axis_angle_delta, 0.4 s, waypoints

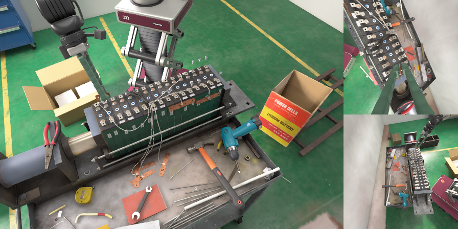R 660 156 314, 24 43 -87, 75 48 44, 3. Camera 1012 530 825, -56 -24 -80, -37 93 -1

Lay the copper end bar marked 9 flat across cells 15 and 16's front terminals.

position: -1.0 -3.1 -1.3; rotation: -0.28 -0.02 0.96 12.4; gripper: 0.0
